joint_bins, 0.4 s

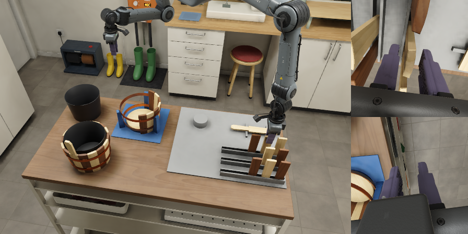R joints -18 -1 3 124 0 -106 43, 320 -260 280, 0 0 -100, -72 -70 0, 25. L joints 42 88 -129 81 -3 8 -139, 67 661 147, 0 0 -100, -76 -65 0, 30. Torso joints 757. Base. Camera 996 1061 1155, -47 -55 -69, -76 65 1

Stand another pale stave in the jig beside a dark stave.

128 128 128 128 128 128 128 69 128 128 128 128 128 128 124 19 128 128 128 128
